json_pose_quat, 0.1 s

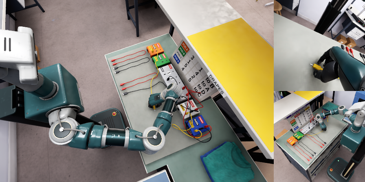R 486 -118 847, -2 -9 -100, -96 30 0, 12, tips 15 28 125, 15 66 125, 7 43 74, -10 40 66, -22 39 60. Base. Camera 330 -315 1723, 9 37 -92, 93 -36 -5
{"arm": {"position": [0.486, -0.118, 0.847], "rotation": [0.037, 0.593, -0.804, 0.030], "gripper": 0.012, "thumb": [0.015, 0.028, 0.125], "index": [0.015, 0.066, 0.125], "middle": [0.007, 0.043, 0.074], "ring": [-0.010, 0.040, 0.066], "little": [-0.022, 0.039, 0.060]}, "base": [0.000, 0.000, 0.000]}

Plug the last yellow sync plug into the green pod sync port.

{"arm": {"position": [0.485, -0.118, 0.844], "gripper": 0.009, "thumb": [0.015, 0.031, 0.125], "index": [0.015, 0.064, 0.125], "middle": [0.006, 0.044, 0.074], "little": [-0.021, 0.039, 0.060]}}
